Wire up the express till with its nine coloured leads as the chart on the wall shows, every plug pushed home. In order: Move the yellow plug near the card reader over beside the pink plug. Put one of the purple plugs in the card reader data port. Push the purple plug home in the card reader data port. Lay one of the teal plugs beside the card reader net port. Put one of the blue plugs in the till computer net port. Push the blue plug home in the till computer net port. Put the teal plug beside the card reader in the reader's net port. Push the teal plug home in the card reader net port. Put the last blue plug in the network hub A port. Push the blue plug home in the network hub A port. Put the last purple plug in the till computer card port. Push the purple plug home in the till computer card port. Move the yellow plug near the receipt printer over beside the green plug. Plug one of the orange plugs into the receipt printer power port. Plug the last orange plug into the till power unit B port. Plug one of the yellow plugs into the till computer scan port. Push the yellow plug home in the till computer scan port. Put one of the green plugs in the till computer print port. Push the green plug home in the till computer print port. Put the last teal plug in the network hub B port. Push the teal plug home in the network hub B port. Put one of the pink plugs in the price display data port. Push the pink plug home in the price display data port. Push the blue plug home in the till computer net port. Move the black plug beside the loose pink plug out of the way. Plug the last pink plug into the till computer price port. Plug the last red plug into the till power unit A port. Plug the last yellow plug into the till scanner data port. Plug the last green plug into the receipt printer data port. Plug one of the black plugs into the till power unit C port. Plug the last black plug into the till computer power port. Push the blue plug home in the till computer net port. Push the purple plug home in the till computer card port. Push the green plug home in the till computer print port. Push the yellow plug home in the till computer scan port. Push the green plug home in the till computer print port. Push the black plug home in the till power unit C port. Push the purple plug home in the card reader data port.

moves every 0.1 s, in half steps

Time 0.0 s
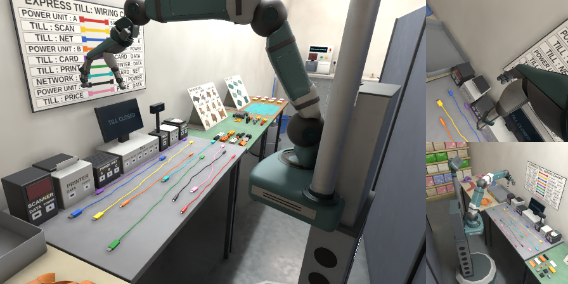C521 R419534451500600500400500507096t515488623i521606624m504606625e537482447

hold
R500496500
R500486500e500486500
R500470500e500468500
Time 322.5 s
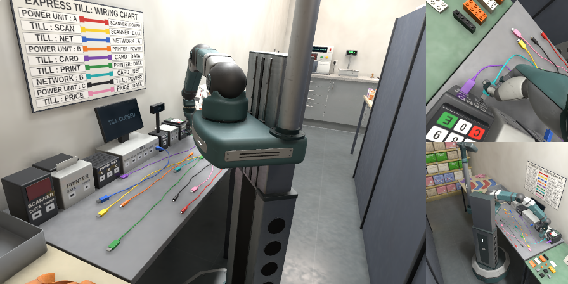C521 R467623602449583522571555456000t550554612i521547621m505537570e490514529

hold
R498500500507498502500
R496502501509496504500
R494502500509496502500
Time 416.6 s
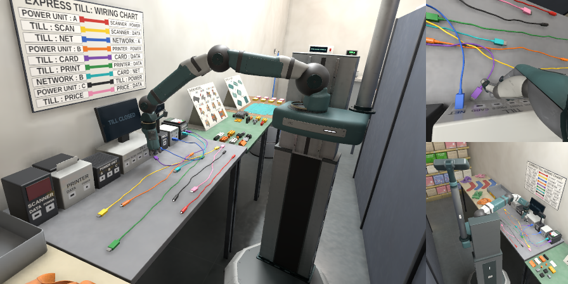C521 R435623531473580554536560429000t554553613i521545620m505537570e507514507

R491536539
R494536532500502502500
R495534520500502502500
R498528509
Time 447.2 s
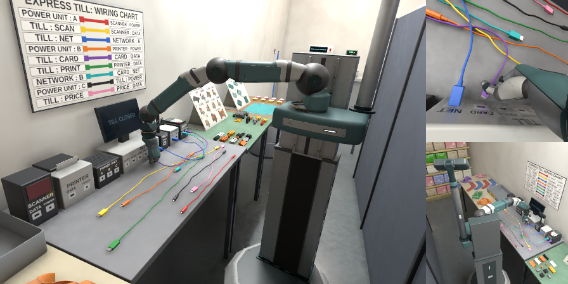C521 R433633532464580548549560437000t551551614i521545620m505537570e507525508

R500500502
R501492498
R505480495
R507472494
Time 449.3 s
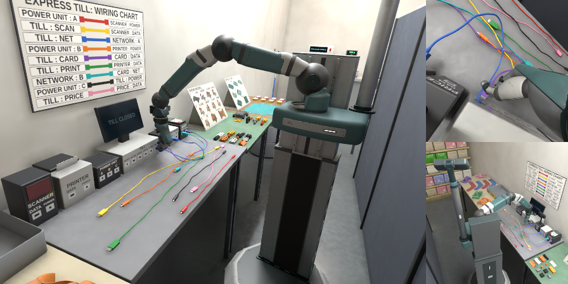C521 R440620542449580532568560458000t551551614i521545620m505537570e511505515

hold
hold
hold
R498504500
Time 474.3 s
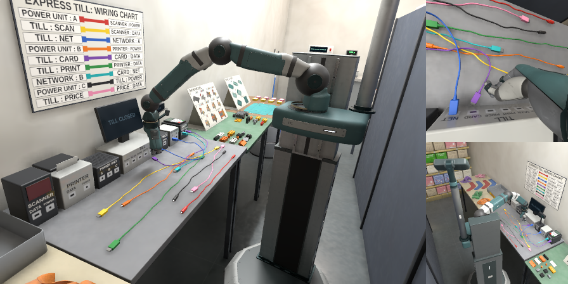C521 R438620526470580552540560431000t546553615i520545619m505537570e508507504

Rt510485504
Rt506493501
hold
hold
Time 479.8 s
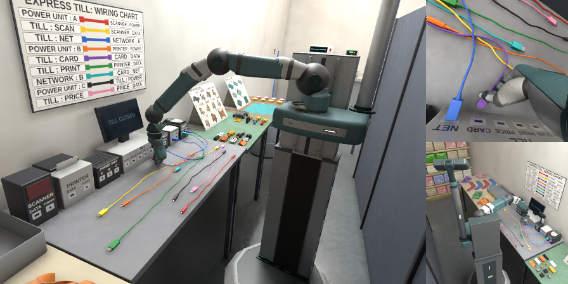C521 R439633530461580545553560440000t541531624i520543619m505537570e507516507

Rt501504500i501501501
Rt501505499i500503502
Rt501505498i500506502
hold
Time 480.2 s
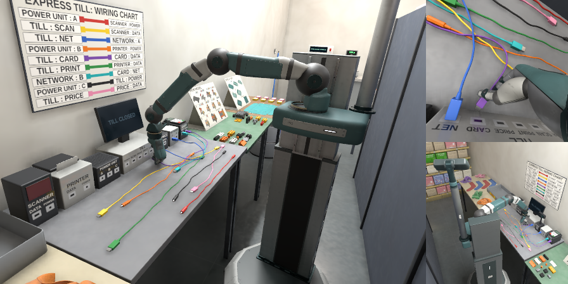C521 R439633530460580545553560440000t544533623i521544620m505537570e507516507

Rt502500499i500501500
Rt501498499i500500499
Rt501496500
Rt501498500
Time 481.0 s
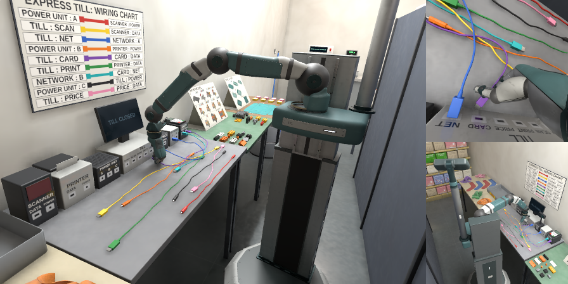C521 R439632530460580545553560440000t557533618i521547620m505537570e507515507

R499468488i500499500
R498464482500498500500i499498499
R497460478
R497462480500498500500i500499499
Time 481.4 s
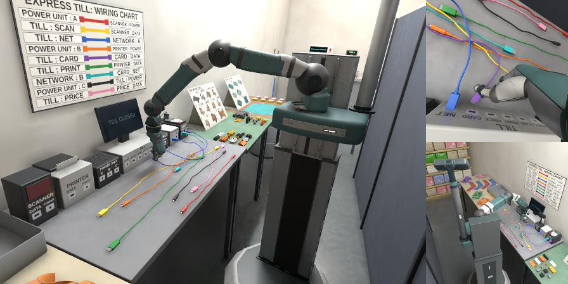C521 R438624527460580545553560440000t557534618i520546620m505537570e508508505

R496468483
R498482490
hold
hold
Rt497506501
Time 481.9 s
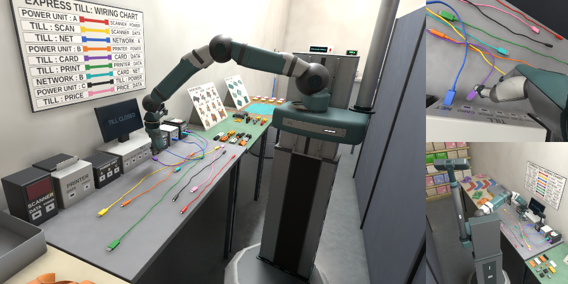C521 R437620524460580545553560441000t557534618i521545620m505537570e509505504

Rt496519495
hold
hold
hold
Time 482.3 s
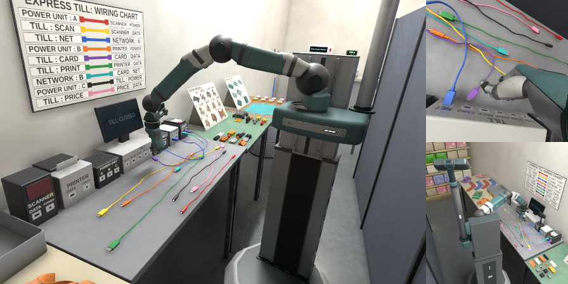C521 R437620524460580545553560441000t554550614i521545620m505537570e509505504

hold
Rt500501500
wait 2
R493512512500504500500
R486526526500508500500
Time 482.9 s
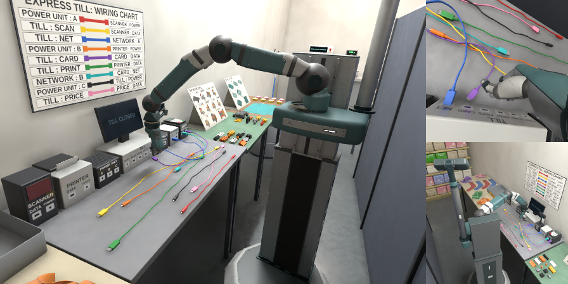C521 R437620525460580545553560440000t554553613i521545620m505537570e508507504

R481536538500510500500
R479536540500510500500
R483536531500508500500
R489534521500506500500
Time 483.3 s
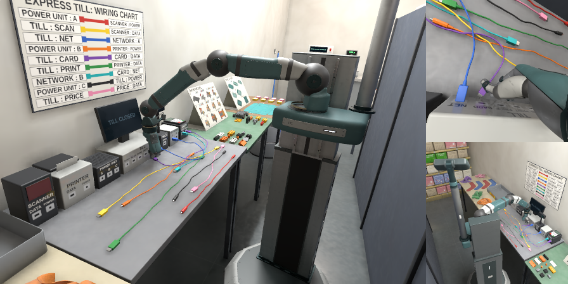C521 R433628533464580548549560437000t554553613i521545620m505537570e507520508

R495530512
R499524502
hold
hold
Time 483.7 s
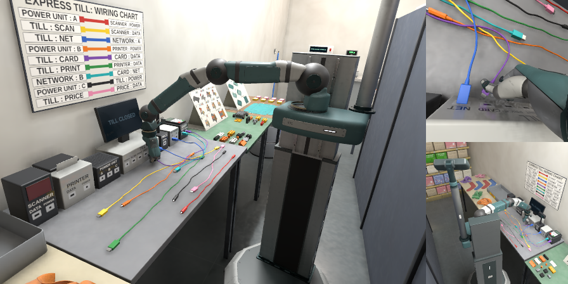C521 R433633535465580548548560436000t554553613i521545620m505537570e507526509

R500502500t499501498i499501500
Rt500497499
Rt500496501i500501500
R502502501t500497501
R503502503t500502499
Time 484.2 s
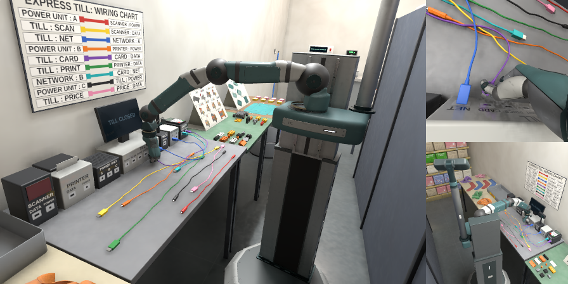C521 R433633535464580548548560436000t554550613i520545619m505537570e507526509

Rt500503499i500500501
hold
Rt500502499
hold
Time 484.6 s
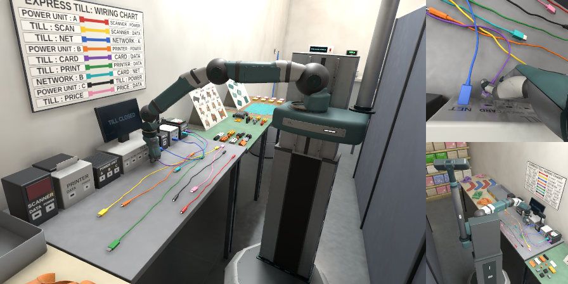C521 R433633535464580548548560436000t554551613i520544620m505537570e507526509

Rt495501501i501502500
hold
hold
R500502500
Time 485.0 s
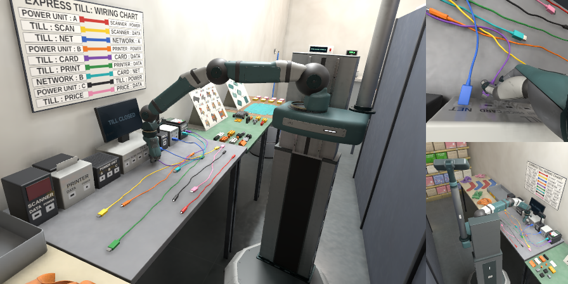C521 R433633535464580548548560436000t552551613i521545619m505537570e507526509

hold
Ri500501501
Ri500500501
Ri500499500
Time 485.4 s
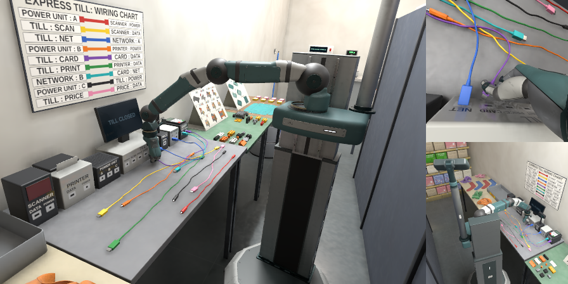C521 R433633535464580548548560436000t552551613i521545620m505537570e507525509

hold
hold
R503492497t498501500i500501500
R506482492i500502501
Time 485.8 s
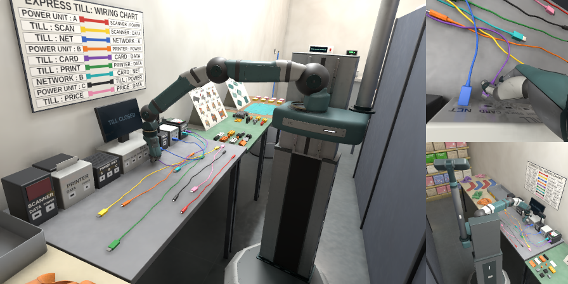C521 R434632535464580548548560436000t552551613i521545619m505537570e507524509

R504472493
R503470497i500502501
R500480500
hold
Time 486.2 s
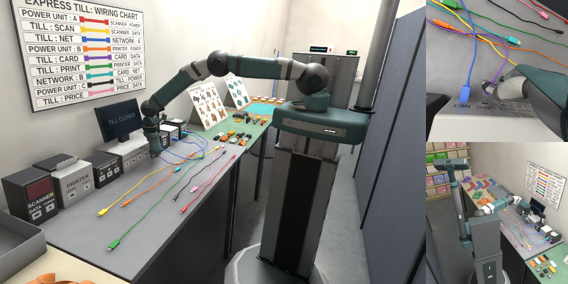C521 R434627534464580548548560436000t552552613i521547620m505537570e507518509

Ri500499499
hold
R502498500
R507486504500494500500
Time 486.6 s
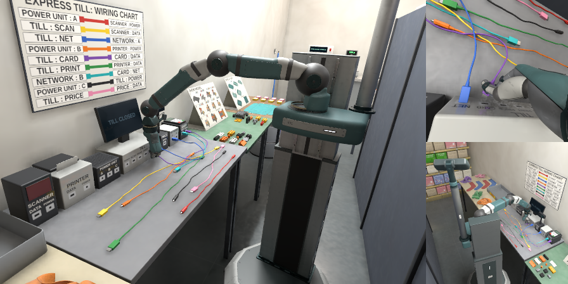C521 R434627534464580548548560436000t552552613i521545619m505537570e507518509

R513472509500488502500
R517462512500486502500
R518464514500484500500
R515476519500478498500
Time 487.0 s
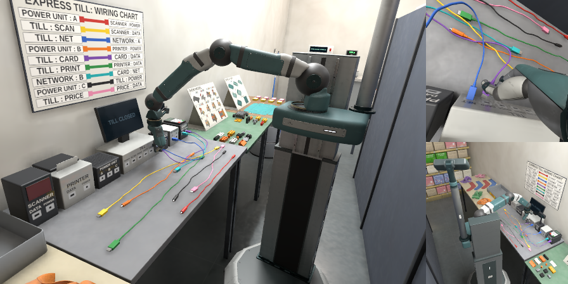C521 R437620537458580544555561442000t552552613i521545619m505537570e509508510

R512488524500474498500
R513496528500472500500
R512500530500472500500
R504506524500478500500
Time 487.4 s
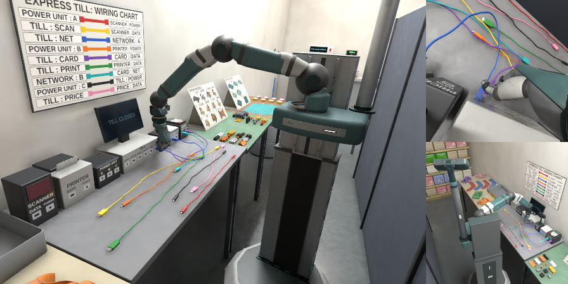C521 R440619542450580534566560455000t552552613i521545619m505537570e511505514

R497512513500488500500
hold
R499502502
hold
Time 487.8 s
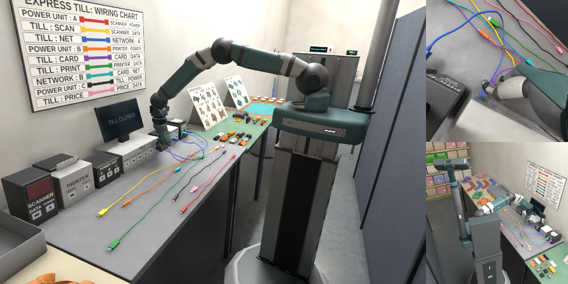C521 R439621543449580532567560457000t552552613i521545619m505537570e511507515

hold
R498502500
R497504503500498500500
R499506502
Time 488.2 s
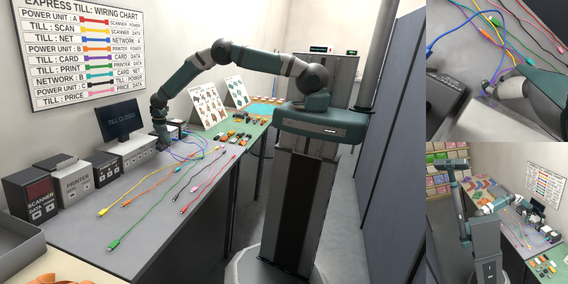C521 R438621544449580532567560457000t552552613i521545619m505537570e511508515

R500506500
R498504500
R498504500
hold
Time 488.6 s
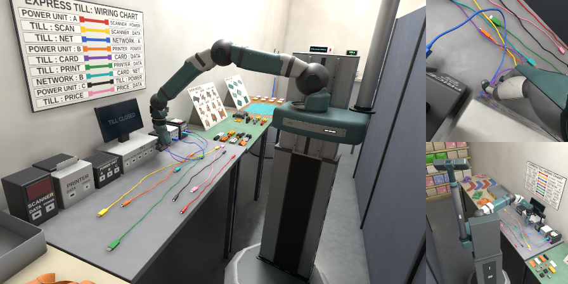C521 R438622544449580532567560457000t552552613i521545619m505537570e510509515

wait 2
R498504500
hold
R498504500
R498504500
hold
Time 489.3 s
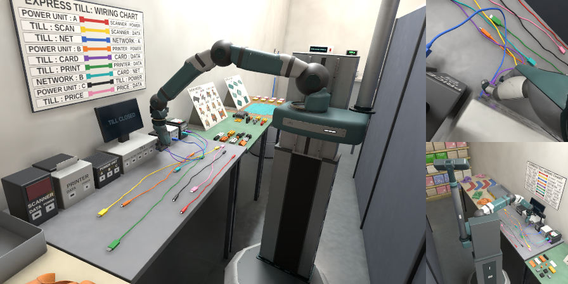C521 R438622544449580532567560457000t552551613i521545619m505537570e510509515

hold
R500504500i500501501
Ri499501502
R500502500i499502502
R500500500i499502502
R500498500i500502501
Ri501501500
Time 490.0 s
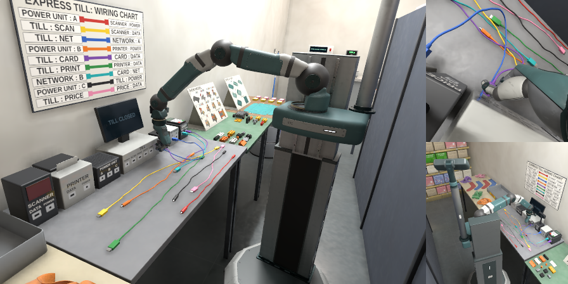C521 R438622544449580532568560457000t552551613i520546621m505537570e510509515

hold
hold
Rt490500503i500497498
Ri500496497
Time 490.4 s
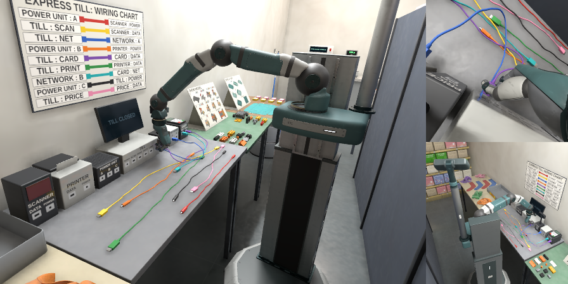C521 R438622544449580532567560458000t551551613i520546620m505537570e510509515

Rt490501503i500496497
Ri500496497
hold
hold
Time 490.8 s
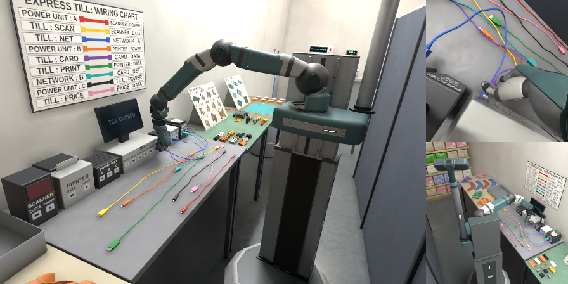C521 R439622544449580532567560457000t550550614i521544618m505537570e510509515

Ri500498499
hold
hold
R502496500
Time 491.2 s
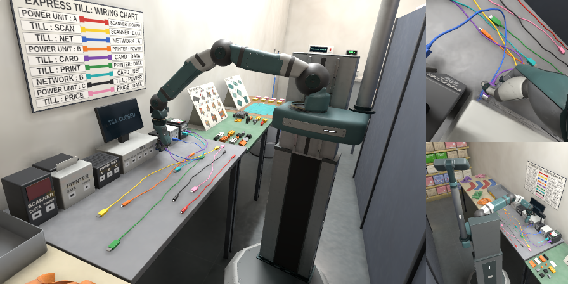C521 R439622544449580532567560457000t550550614i521544618m505537570e510509515

R504492499
hold
hold
hold
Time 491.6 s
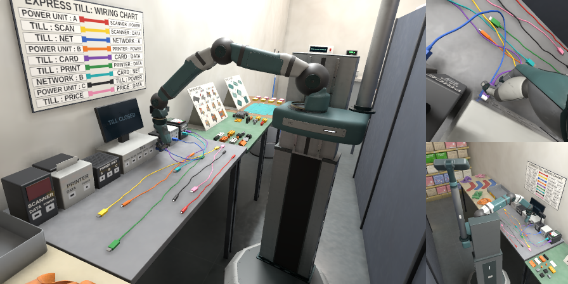C521 R439621543449580532567560458000t550550615i520541617m505537570e511507515

hold
R500502500
hold
hold
hold
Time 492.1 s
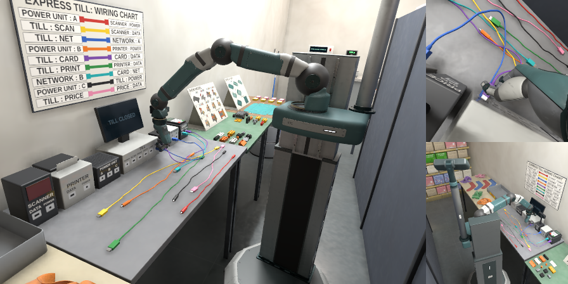C521 R439622543449580532567560458000t550550615i520541617m505537570e511508515

Rt490507500i501504504
hold
Rt490508500i501505504
Rt490505500i501508504
